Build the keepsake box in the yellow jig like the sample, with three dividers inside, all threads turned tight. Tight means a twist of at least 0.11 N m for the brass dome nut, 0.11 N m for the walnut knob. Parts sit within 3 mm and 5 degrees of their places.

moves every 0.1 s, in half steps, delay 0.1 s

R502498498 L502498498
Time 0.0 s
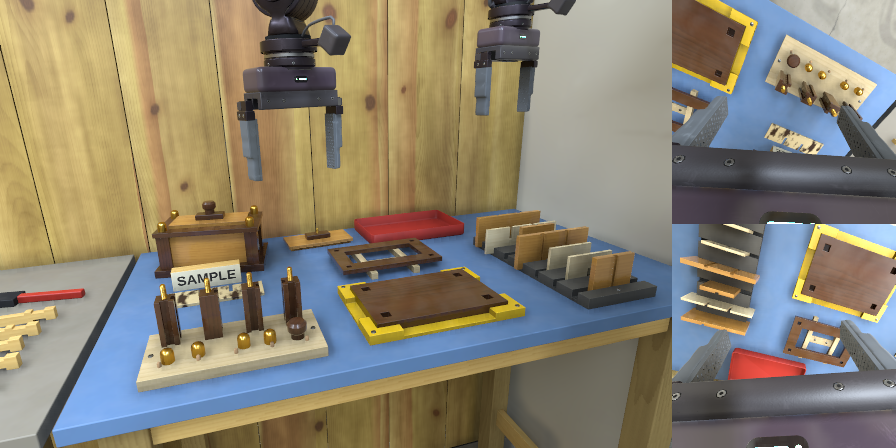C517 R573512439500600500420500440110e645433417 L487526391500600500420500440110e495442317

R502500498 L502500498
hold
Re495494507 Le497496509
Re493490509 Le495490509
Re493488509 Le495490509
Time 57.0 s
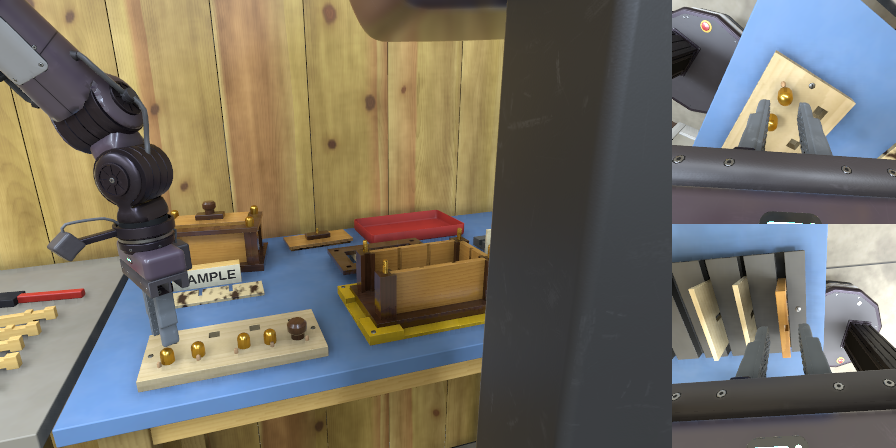C517 R616568418500600500527500404028e662452382 L442577375501600500433500574027e406450338

hold
hold
hold
R502520498
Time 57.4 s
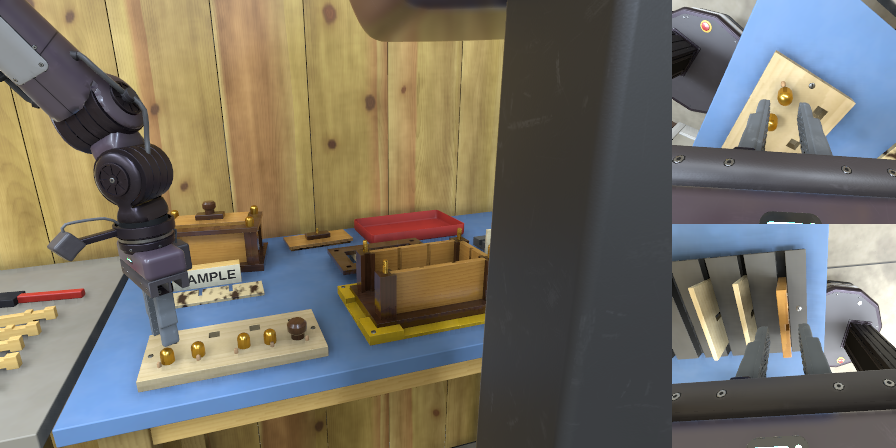C517 R615568418500600500527500404028e662452382 L442577375501600500433500574027e406450338

R502542498
R502548498
R502544498500500500472
R502526498
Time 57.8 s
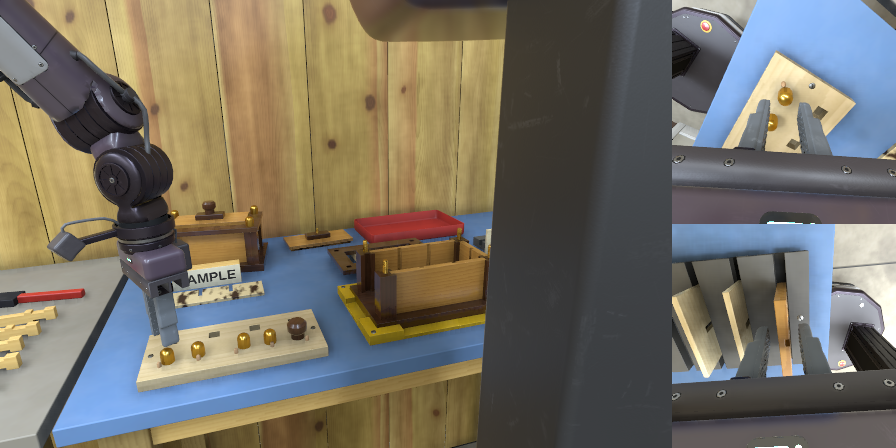C517 R616577418500600500527500404028e660455386 L442577375501600500433500574027e406450338

hold
R500498498
hold
hold
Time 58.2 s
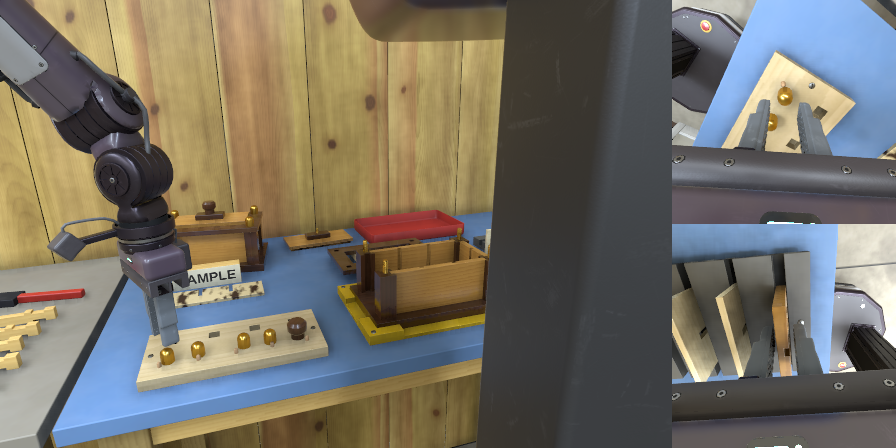C517 R616579418500600500527500404011e659456387 L442577375501600500433500574027e406450338

hold
hold
R500496500
R500486498
R500476498
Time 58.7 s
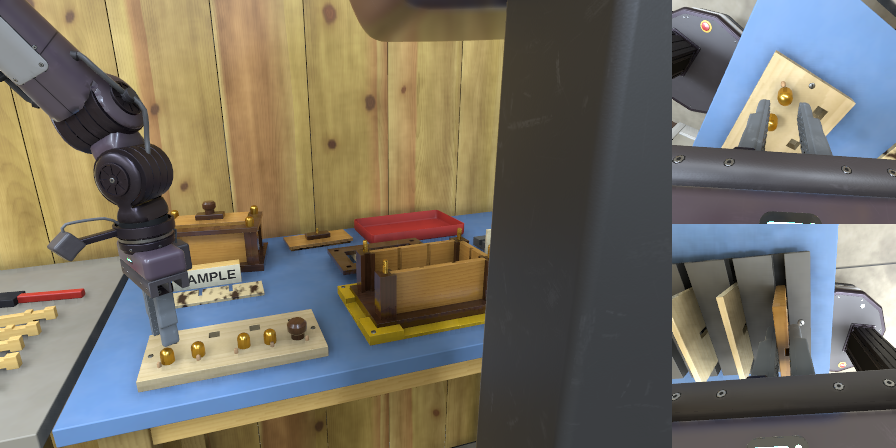C517 R616579418500600500527500404009e659456387 L442577375501600500433500574027e406450338

R502466498
R502454498
R500428498
R497404496
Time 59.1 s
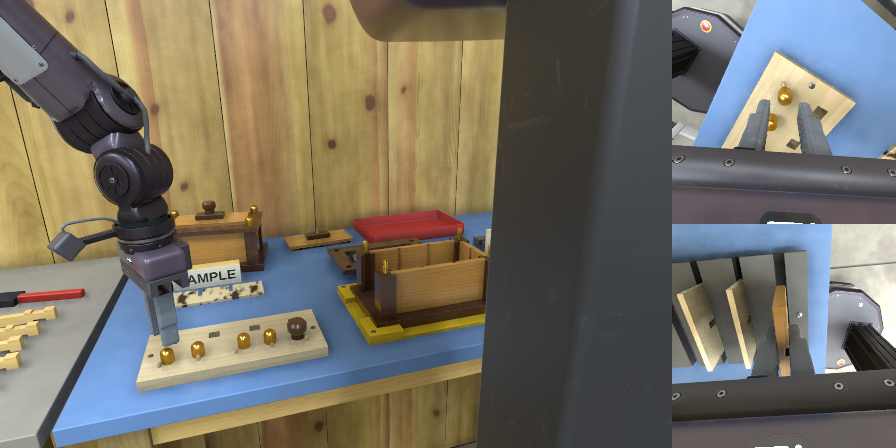C517 R616572418500600500527500404009e661454383 L442577375501600500433500574027e406450338

R481402495500492500500
R456410493498480498500
R422430493498466498500
R391452492500452500500e461488585
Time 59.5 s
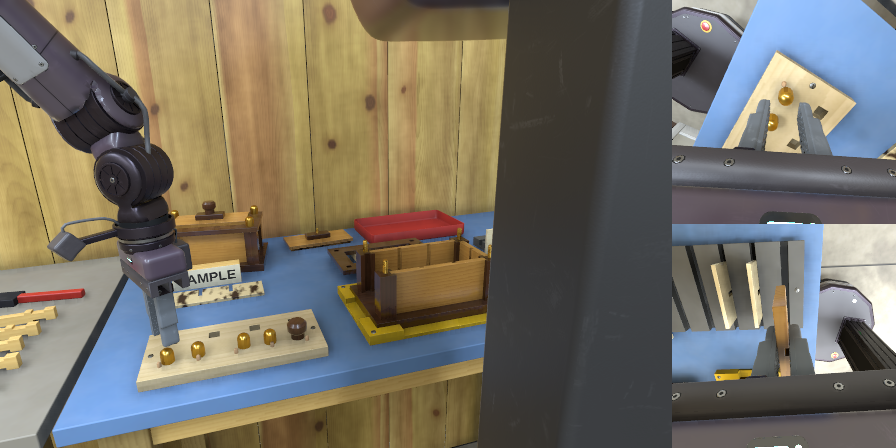C517 R611551418500600500533500406009e664449378 L442576374501600500433500574027e406450338

R377464490500446500500e439486607
R376468488500446500500
R376468486500446500500
R378468484498446500500e393470601
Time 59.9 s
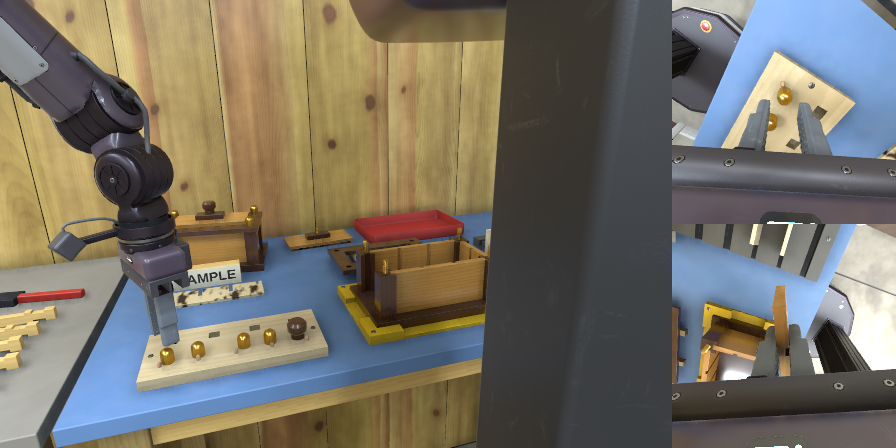C517 R585542416500600500567500426009e651446399 L442577375501600500433500574027e406450338

R378468486498446502500e377454589
R378470488500444502500e372448572
R378470488500444500500e369460556
R378468488500446500500e368458538 L502498498
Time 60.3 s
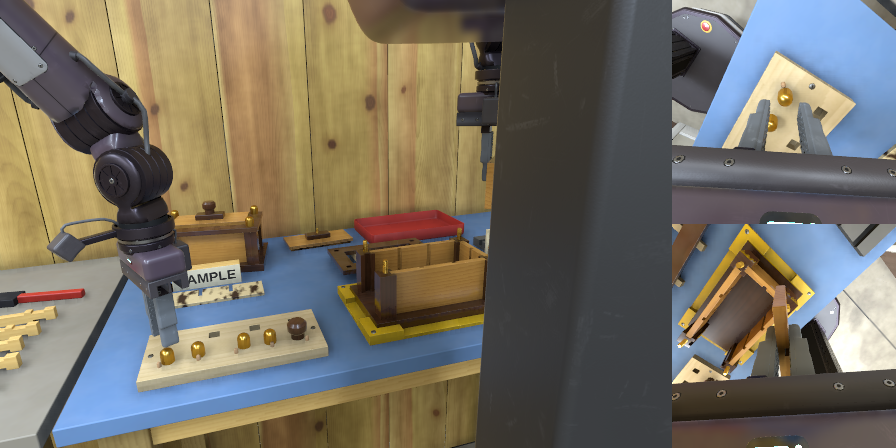C517 R558535414500600500592500460009e625438419 L442577375501600500433500574027e406450338

R380470487500446502500e369454520
R382472487500446502500e380464508
R391492488500450502500
R403518490500456502500
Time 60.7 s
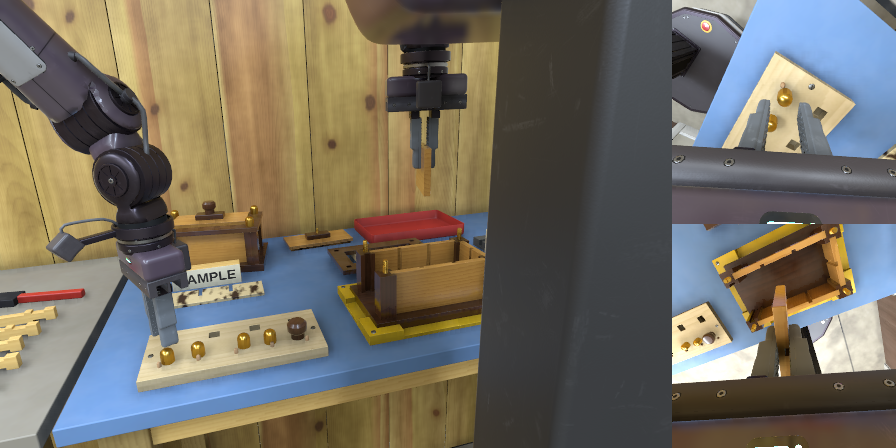C517 R530529412501600500600499501009e596429425 L441577374501600500433500574027e406450338

R434550493500470502500
R469572495500484500500
R491568497500494502500
R502550500
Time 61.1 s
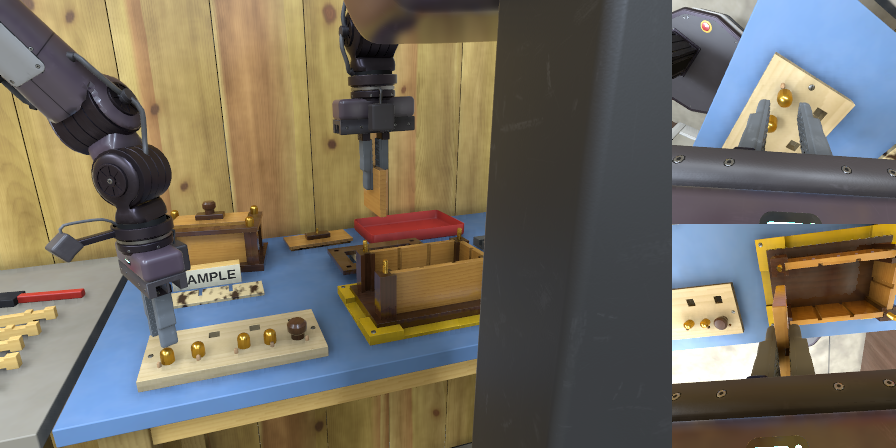C517 R514539410501600499597499525009e578435424 L441577374501600500433500574027e406450338

R506524499
R504506497
hold
hold
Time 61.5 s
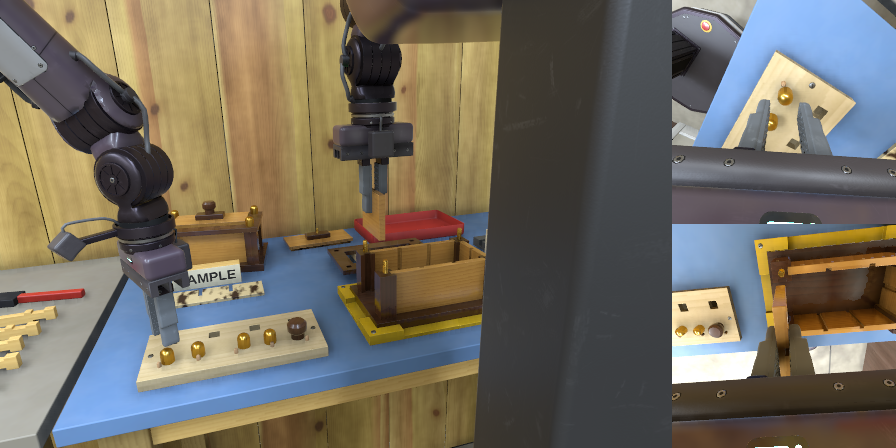C517 R514546410500600500597500526009e577439424 L442577375501600500433500574027e406450338

hold
hold
R506498499
R506496497
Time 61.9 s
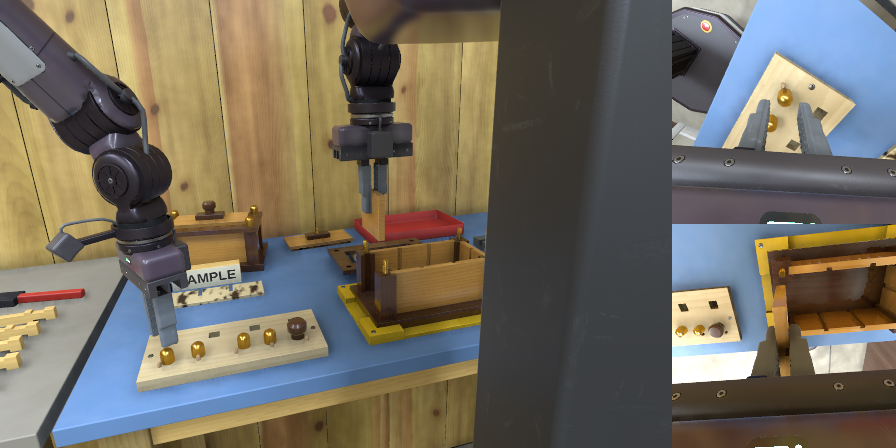C517 R514546410500600500597500526009e577439424 L441577374501600500433500574027e406450338

hold
R504498497
hold
hold
R502526500
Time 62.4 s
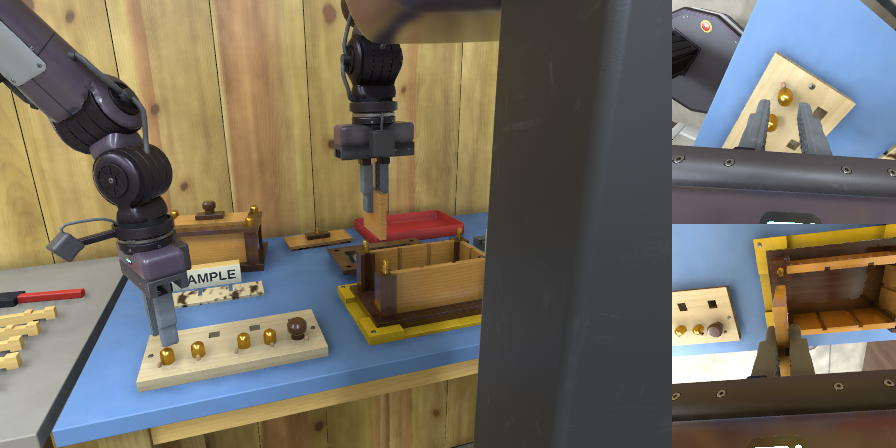C517 R514545410500600500597500526009e577439424 L441577374501600500433500574027e406450338

R502550500
R502552498
R502542498502500500500e481522495
R504532497
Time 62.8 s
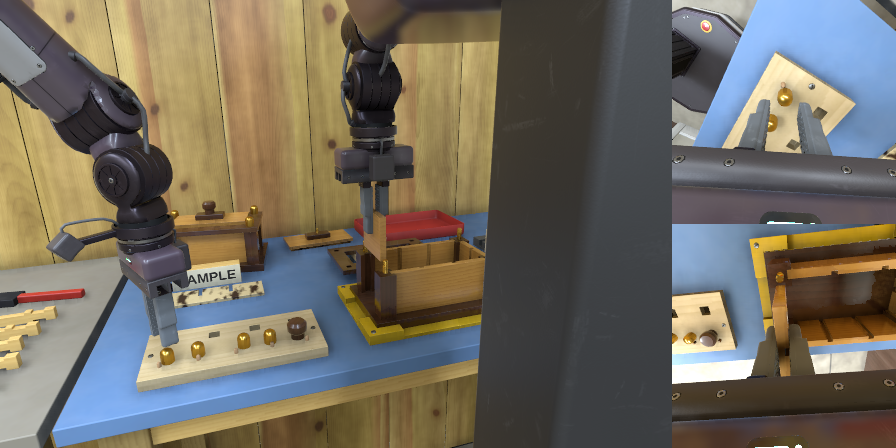C517 R514555410500600500597500526009e576445424 L441577375501600500433500574027e406450338

R502522498
R504512497
hold
hold
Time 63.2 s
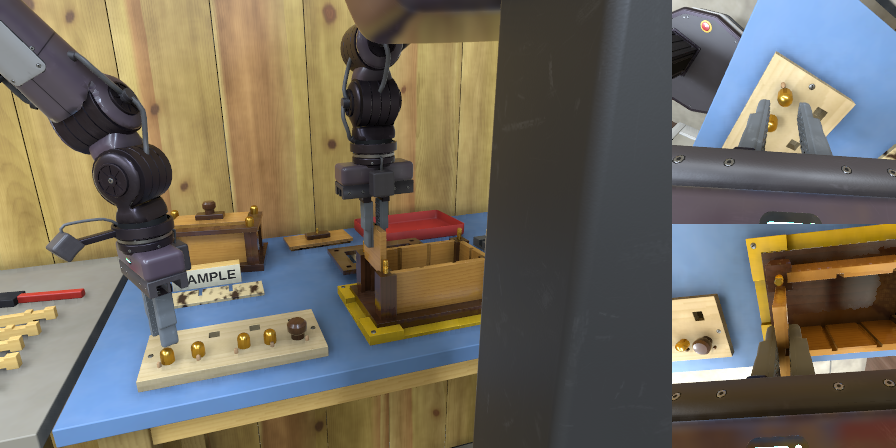C517 R514560410500600500597500526009e574447424 L441577374501600500433500574027e406450338

hold
R502510498
R502522498
R502532500e495534497
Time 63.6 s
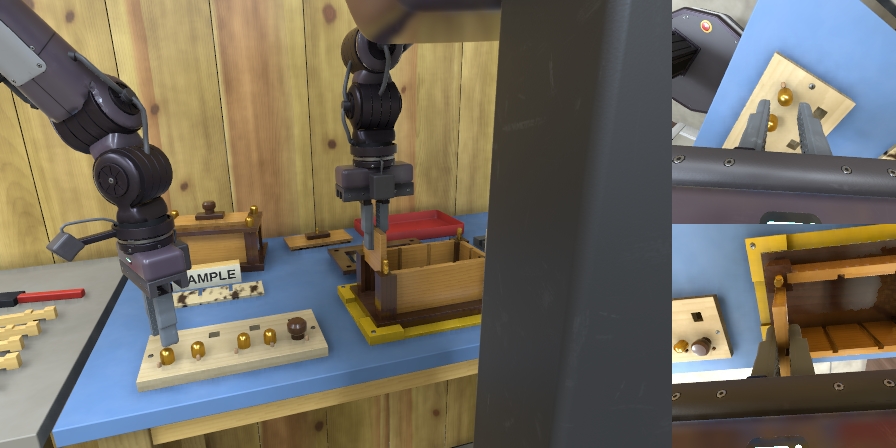C517 R514562410500600500597500526009e573448424 L441577374501600500433500574027e406450338

R502536500e504542497
R502538498e501542496
R502536500e499540494
R502532498e501536494
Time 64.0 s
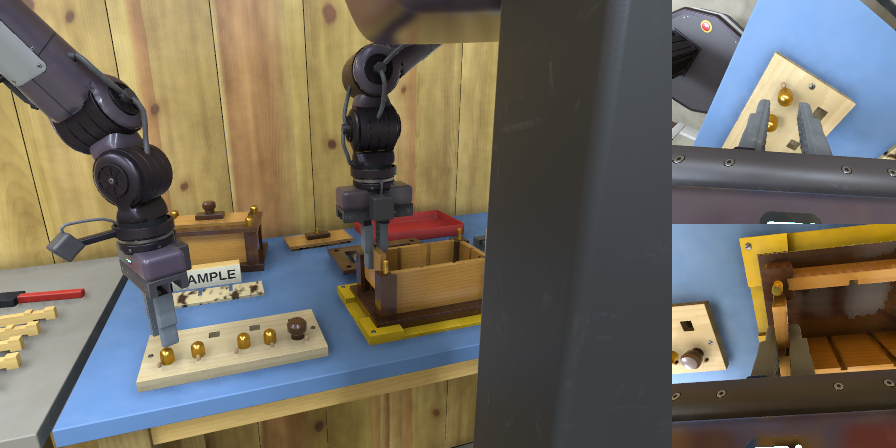C517 R514570410500600500597500526009e573456423 L442577374501600500433500574027e406450338

R502526498e501530494
R502518498e501520496
R502510500500500500519
R502504500
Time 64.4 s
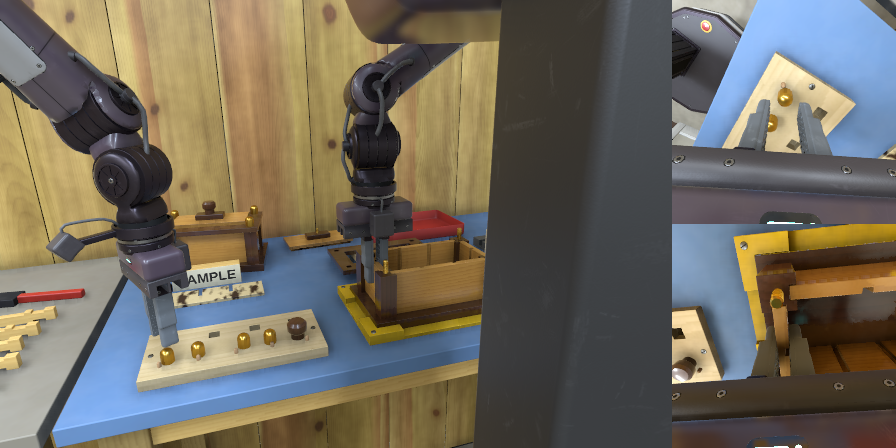C517 R514575410500600500597500526009e574463422 L441577374501600500433500574027e406450338

hold
hold
R502500498
hold
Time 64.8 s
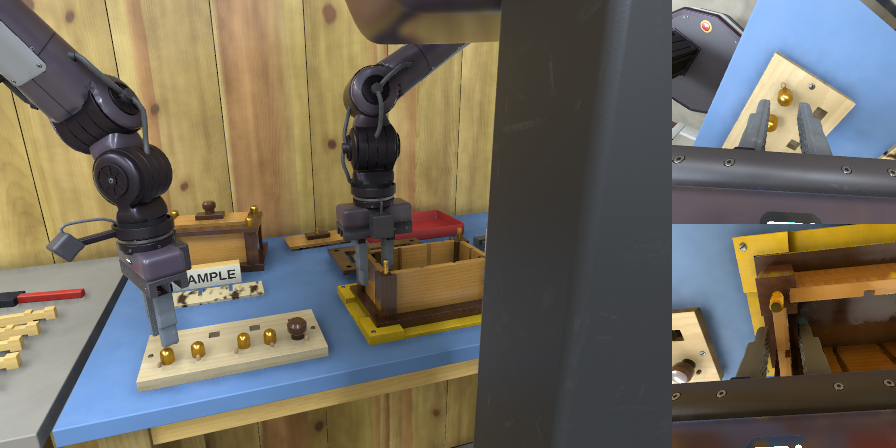C517 R514576411501600500597499526028e574463422 L441577374501600500433500574027e406450338

hold
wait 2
R502480498
R502458498
R504428499
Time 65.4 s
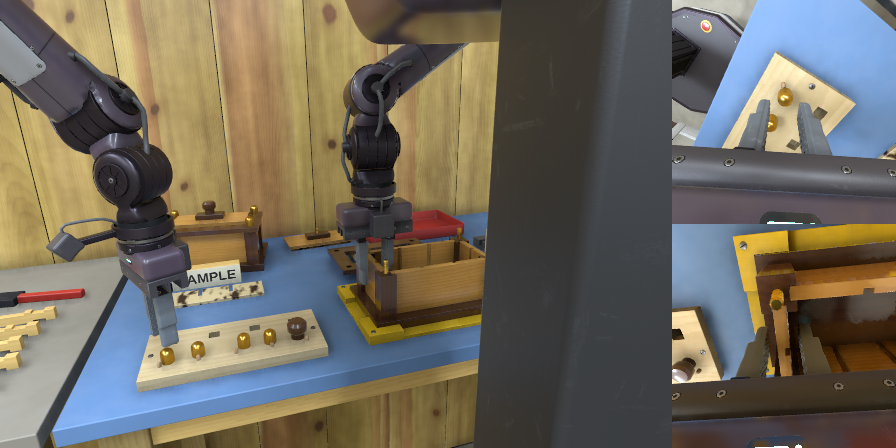C517 R514574410500600500597500526028e574462422 L441577374501600500433500574027e406450338

R506408501500502500500
R525418514500510500500
R547442529500520500497
R573472547500534500500
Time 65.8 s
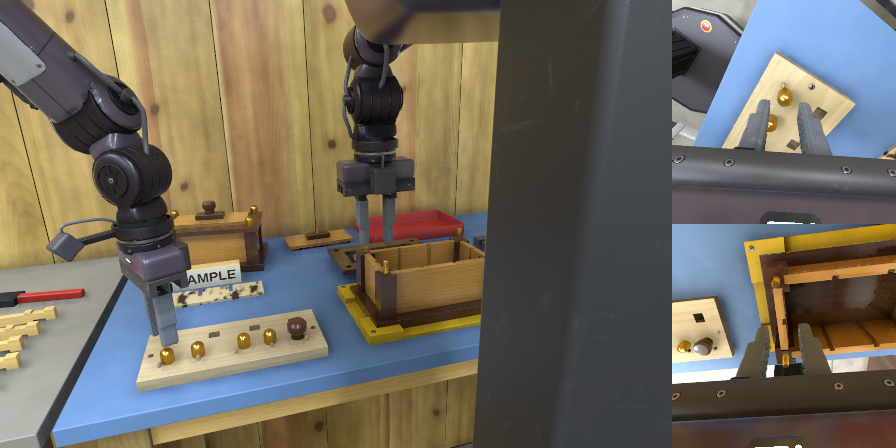C517 R516557412500600500597500523028e580453425 L441577374501600500433500574027e406450338

R593498562500544500500e588490506
R602510566500546500500e593498499
R600512567500546500500e590498493
R600514565500548500500 Le501502504
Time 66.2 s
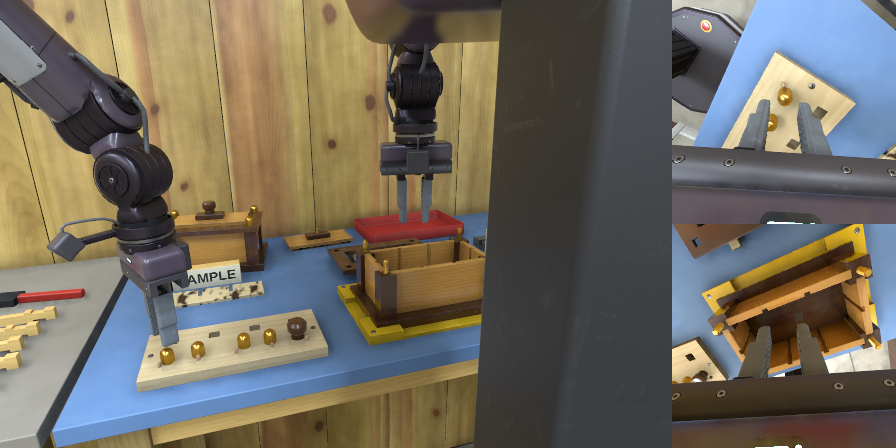C517 R535555425500600500600500492025e600450426 L442577375501600500433500574027e406450338

R598512565500546500500
R598514567500546500500
R600516567500546500500
R600514567500546500500
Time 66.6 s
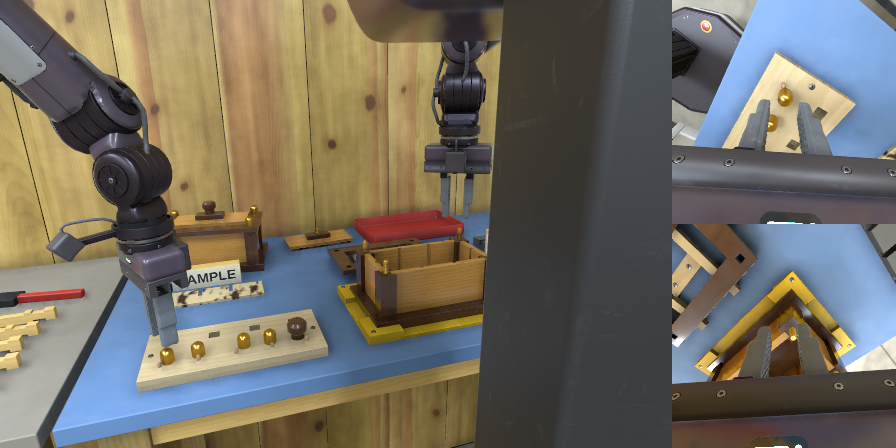C517 R557558440500600500590500457025e617450423 L441577374501600500433500574027e406450338

R600514567502548500500
R600514567502548500500
R598512567500546500500
R598512565500546500500
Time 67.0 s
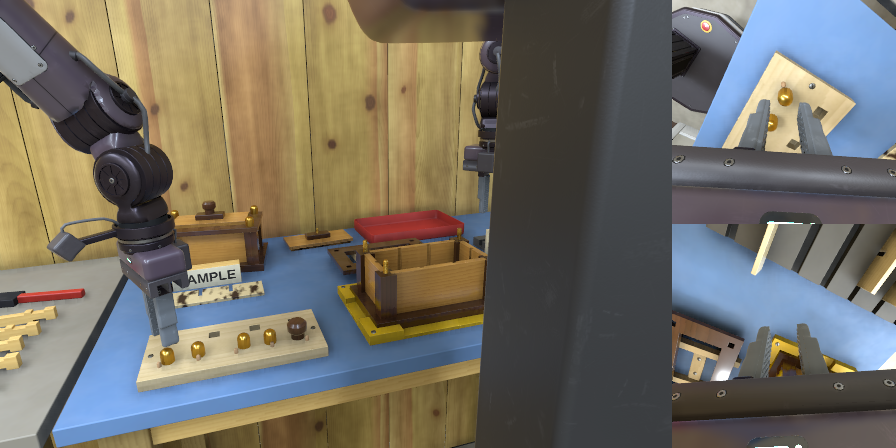C517 R579562455500600500569500427025e629452417 L442577374501600500433500574027e406450338

R598514565502546500500
R593514562502544500500e494510503
R582514555500538500500e485512505
R557514539500526500500
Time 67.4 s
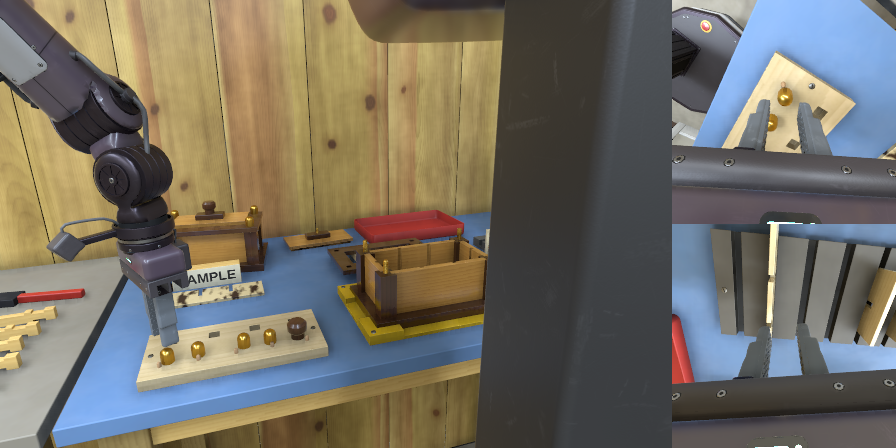C517 R600565470500600500539500408025e631455416 L442577375501600500433500574027e406450338

R532516519500514500500
R513508506502506500500
hold
hold
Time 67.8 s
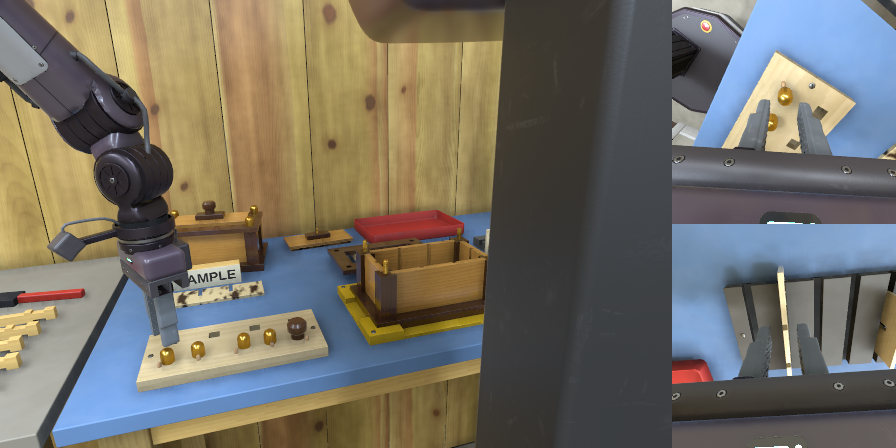C517 R609568476500600500526500404025e629458416 L442577375501600500433500574027e406450338

hold
hold
hold
R500498498
R497498496
